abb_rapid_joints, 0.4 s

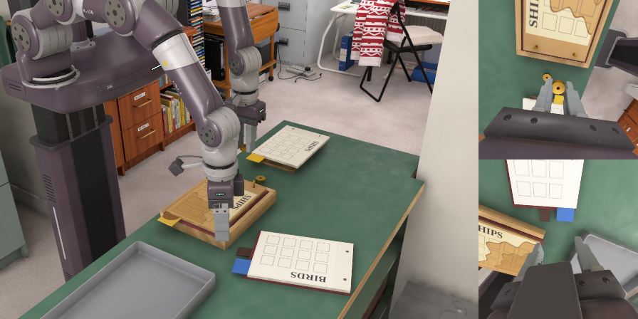R joints 1 55 22 65 1 37 -36, 550 -200 101, 1 1 -100, 57 -82 0, 64. L joints -16 32 38 90 0 20 106, 421 87 121, 0 0 -100, -100 0 0, 24. Torso joints 855. Base. Camera 1049 -892 747, -48 72 -50, 84 55 -1
T_ROB_R: MoveAbsJ [1.5,55.3,21.9,65.3,0.6,36.8,-36.4], vmax, fine, tool0;
T_ROB_R: g_MoveTo 63.5;
T_ROB_L: MoveAbsJ [-15.7,31.7,37.6,90.3,0.5,19.9,105.5], vmax, fine, tool0;
T_ROB_L: g_MoveTo 24.1;
Set_torso [855.4];
Set_base [0.0,0.0,0.0];

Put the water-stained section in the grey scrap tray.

T_ROB_R: MoveAbsJ [1.7,44.9,28.8,77.7,1.0,28.1,-54.7], vmax, fine, tool0;
T_ROB_R: g_MoveTo 68.0;
T_ROB_L: g_MoveTo 0.2;
Set_base [0.1,-0.1,0.0];
